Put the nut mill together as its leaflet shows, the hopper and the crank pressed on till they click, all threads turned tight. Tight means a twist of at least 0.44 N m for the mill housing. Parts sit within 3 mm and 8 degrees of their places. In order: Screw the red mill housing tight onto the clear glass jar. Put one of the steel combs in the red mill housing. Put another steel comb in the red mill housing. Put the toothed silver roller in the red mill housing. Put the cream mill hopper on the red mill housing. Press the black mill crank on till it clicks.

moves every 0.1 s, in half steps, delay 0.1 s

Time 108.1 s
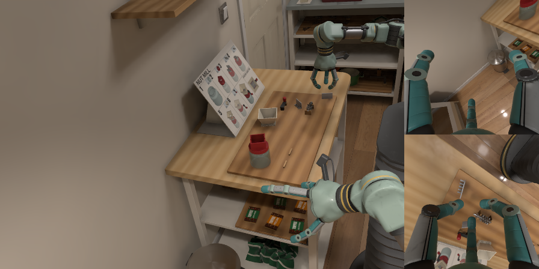C535 R597722616500600500464499407036t500474647i523513646m477513646e665672608 L521677410431552550563510577142t500582647i571459647m429459647e594694340

R524514526502476500500
R513508513
hold
R504500500500498500500
hold
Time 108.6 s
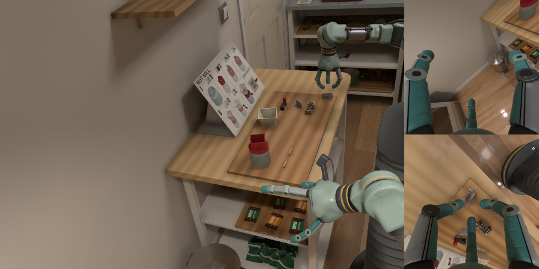C535 R601725620500600500477500403036t500474647i523513646m477513646e670674608 L521677410431552550563510577142t500582647i571459647m429459647e594694340

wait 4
R500496498
R498496498
hold
R500498498
hold
R502498498
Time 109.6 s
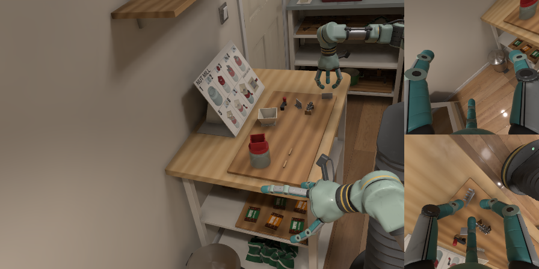C535 R601725620500600500478500403036t500474647i523513646m477513646e670674608 L521677410431552550563510577142t500582647i571459647m429459647e594694340

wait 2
R500514500500498500500t500505500i496498500m504498500
R498532502500496500500
R498548502t500505500i496498500m504498500
R498554502t500505500i496498500m504497500
R500548502t500505500i496498500m504497500
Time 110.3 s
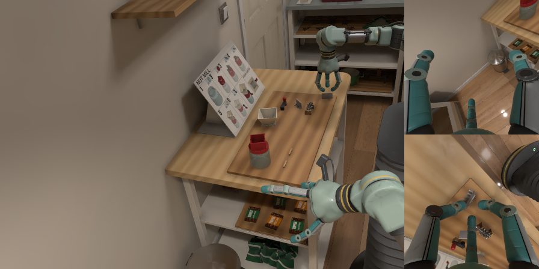C535 R600729621500600500479500402027t500479647i519511646m481511646e669676607 L521677410431552550563510577142t500582647i571459647m429459647e594694340

R500538500t500505500i496498500m504497500
R502522498t500505500i496498500m504498500
Rt500505500i496498500m504498500
Rt500505500i496497500m504498500
R502500498t500505500i496497500m504498500
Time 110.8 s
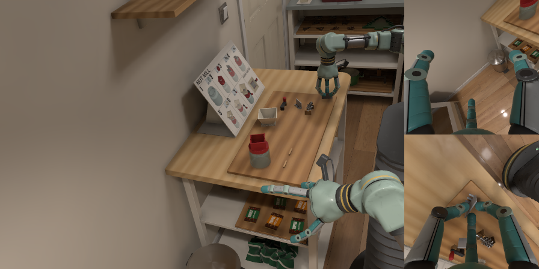C535 R600735621500600500479500402014t500487647i514508647m487508647e669679606 L521677410431552550563510577142t500582647i571459647m429459647e594694340

Rt500505500i496497500m504497500
Rt500505500i496498500m504497500
Rt500500499i499500500m505497500
Rt500499499i500500499m505497499
Rm506496499
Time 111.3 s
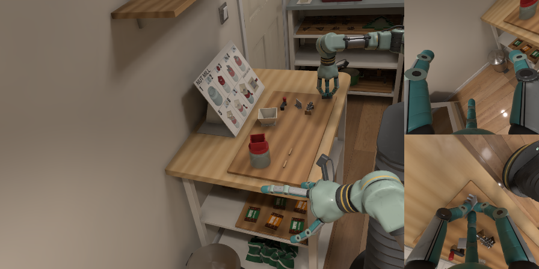C535 R600736621500600500479500402006t500490647i510507647m491506648e669679606 L521677410431552550563510577142t500582647i571459647m429459647e594694340

Rt500507498i494496497m504497497
Rt500513494i487492493m510493493
Rt500518491i482489489m515490488
Ri484489489m516488487
Rt500516491i486489490m515488488
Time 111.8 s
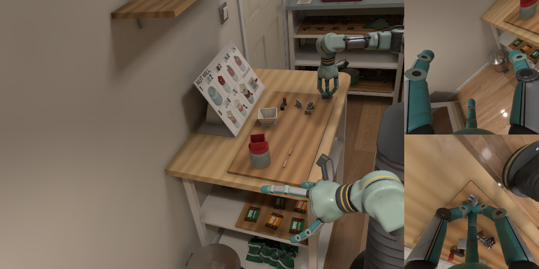C535 R600736621500600500479500402000t500492646i506506645m494505646e669679606 L521677410431552550563510577142t500582647i571459647m429459647e594694340

R502494500
R500474500i487488490
R496448494
R476420470500498500500
R452404441500496502500
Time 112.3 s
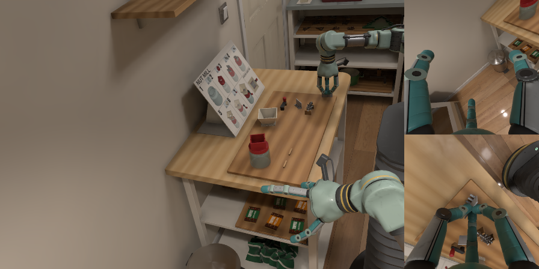C535 R600732620500600500479500402000t500492646i506505645m495505646e669678607 L521677410431552550563510577142t500582647i571459647m429459647e594694340

R425402411m514487488
R409408392500496502500
R399416381500496502500
R396422377502494502500
R394430373i487487490m513487489
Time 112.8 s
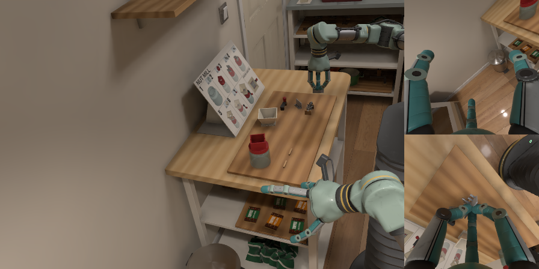C535 R585715603499600500482500402000t500492646i506505645m495504646e657672607 L521677410431552550563510577142t500582647i571459647m429459647e594694340

R392436371502494504500
R390444369500496504500e364466457
R390448369500494504500e363468447
R390456367e364470437
R388462367500494504500i488487490m512486489e362474425
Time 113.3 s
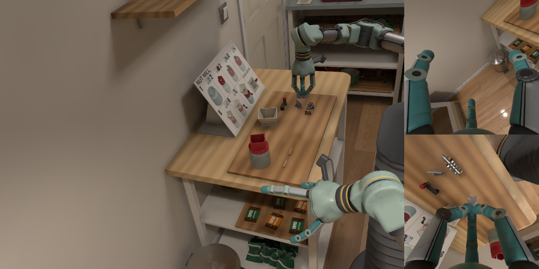C535 R563704579497600501485500401000t500492647i506505645m494504646e632664602 L521677410431552550563510577142t500582647i571459647m429459647e594694340

R386470365
R386476365500494506500
R386486365
R386494365500494506500
R386500365e388506373
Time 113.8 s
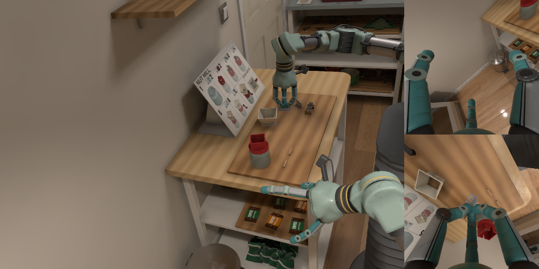C535 R541700554495600500488500401000t500492647i506505645m494504646e607659586 L521677410431552550563509577142t500582647i571459647m429459647e594694340

R388508367500494506500i489487491m512486490e391512361
R398512375e407514362
R409516388502496504500e422514365
R428514409502496504500
R444512430
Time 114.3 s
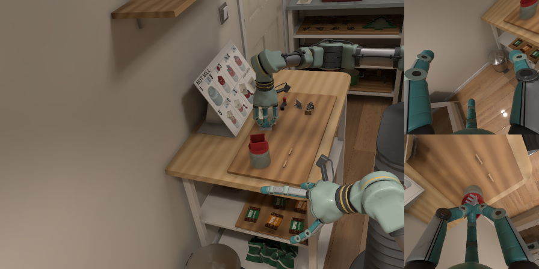C535 R520702530493600500491500400000t500492647i506505645m494504646e587660562 L521677410431552550563509577142t500582647i571459647m429459647e594694340

R461508451500498504500
R472506466i490486491m511486490
R483502479
hold
hold
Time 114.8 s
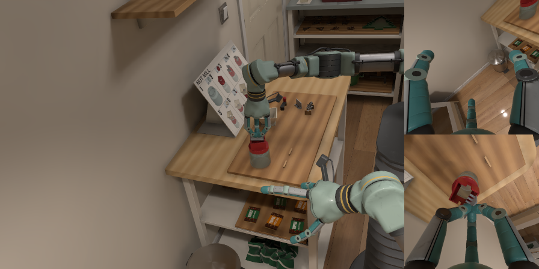C535 R512704522492600501493500400000t500491647i506504645m494504646e581661548 L521677410431552550563509577142t500582647i571459647m429459647e594694340

hold
hold
hold
Rt500517490i491486491m510485490
R506496502
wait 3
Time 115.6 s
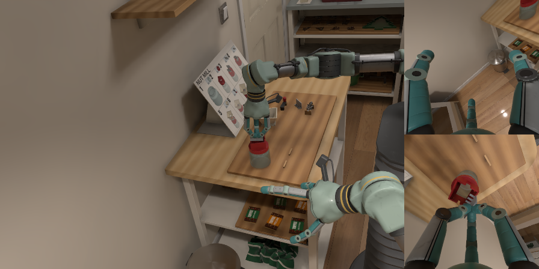C535 R512704521491600500493500400000t500491647i506504645m494504646e581661548 L521677410431552550563509577142t500582647i571459647m429459647e594694340

R504496502
hold
Rt499518490i492486492m509486491
hold
R506496500502498500500
R506496500508496501500
R506498500508494501500
R506500498508496501500
R504504500
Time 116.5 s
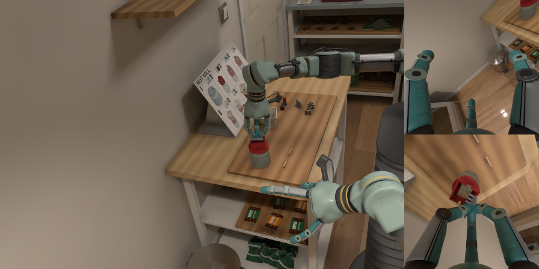C535 R512704521491600503494502400000t500491647i506504645m494504646e581660548 L521677410431552550563509577142t500582647i571459647m429459647e594694340

R504504500
R504506500
R504508500
R506508500
R508506501
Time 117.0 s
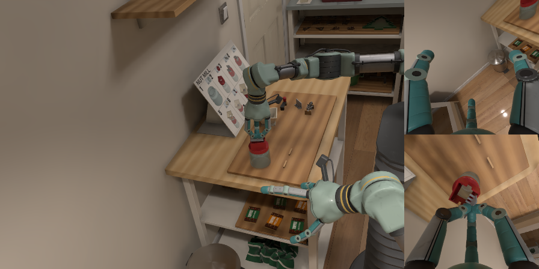C535 R512705521491600505495504400000t500491647i506504645m494504646e581661547 L521677410431552550563509577142t500582647i571459647m429459647e594694340

R508504501500502500500
R508504501
R506506500498502498500
R504508500498500496500t499518489i493486492
R500508500498500494500
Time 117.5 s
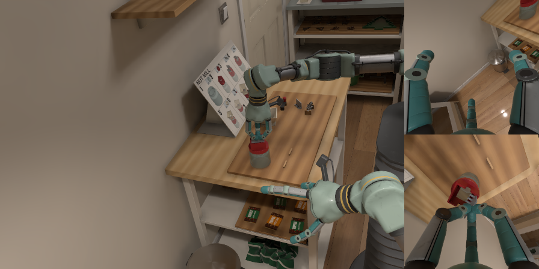C535 R513707521492600505494504400000t500491647i506504645m494504646e581662548 L521677410431552550563509577142t500582647i571459647m429459647e594694340

R498508500499498492500
R498508500501498490500
R500508502501498488500
R500508500
R502504502500500494500
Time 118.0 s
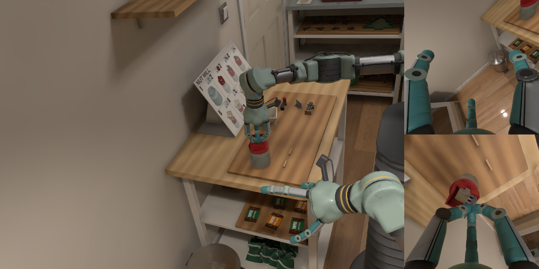C535 R512709521497600504495504400000t500491647i506504645m494504646e580662543 L521677410431552550563509577142t500582647i571459647m429459647e594694340

hold
hold
hold
hold
Rt499514492i495489495m508492494
R504496500t500505497i498496498m502496498
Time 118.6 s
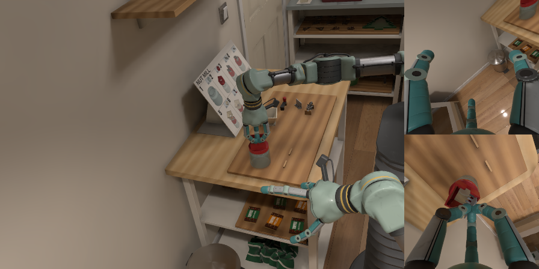C535 R512710521500600504495504400000t500491647i506504645m494504646e579662540 L521677410431552550563509577142t500582647i571459647m429459647e594694340

Rt500499500i501500500m499500500
Rt500498500i502501500m498501500
Rt500497500i503502500m497501500
Rt500497500i504502500m496502500
Rt500488499i512506501m487507500
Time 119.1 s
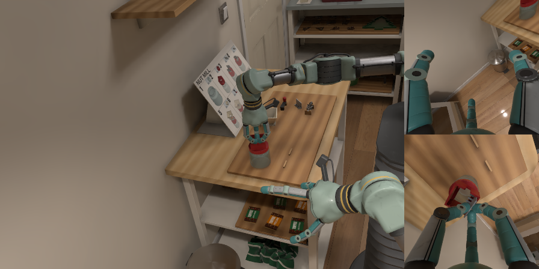C535 R512710521500600504495504400005t500488647i508505645m492505646e579662540 L521677410431552550563509577142t500582647i571459647m429459647e594694340

Rt500487499i513507501m486508500
hold
Rt500495500
R504492502
R504472502
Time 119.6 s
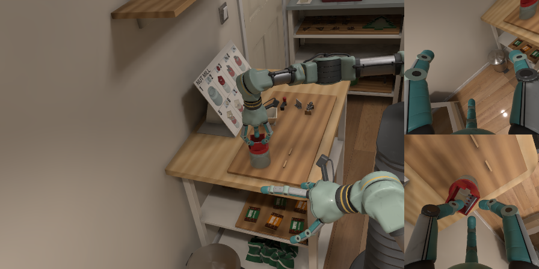C535 R512710521500600504495504400034t500474646i521512646m478513646e579662540 L521677410431552550563509577142t500582647i571459647m429459647e594694340

R505454512500504500500
R517456551500516500500
R528472596498530500500
R539496637498542502500
R546514657498550502500
